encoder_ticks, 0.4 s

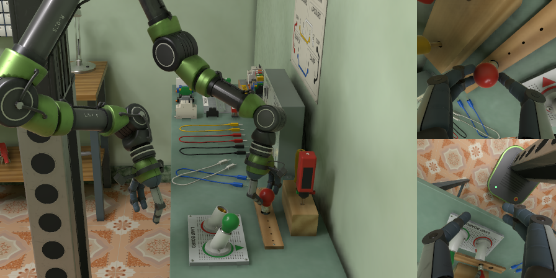R joints -43 -49 120 -40 -81 -72, 161 -244 115, 0 0 -100, -57 82 0, 56, tips 0 -37 145, 12 36 146, -12 36 147. L joints -38 25 49 22 -79 74, 488 -92 71, 23 21 -95, -71 -64 -31, 37, tips 0 28 145, 12 -27 147, -12 -26 146. Torso joints 816. Base. Camera 239 -1514 906, 5 91 -42, 100 -5 1
1563,1491,3417,1591,1128,1228,56,0,-37,145,12,36,146,-12,36,147,1620,2331,2610,2299,1146,2895,37,0,28,145,12,-27,147,-12,-26,146,816,0,0,2048

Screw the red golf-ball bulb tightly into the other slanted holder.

1569,1491,3417,1590,1132,1224,56,0,-37,145,12,36,146,-12,36,147,1557,2301,2739,2303,1088,3105,23,0,17,143,12,-18,145,-12,-18,144,816,0,0,2048
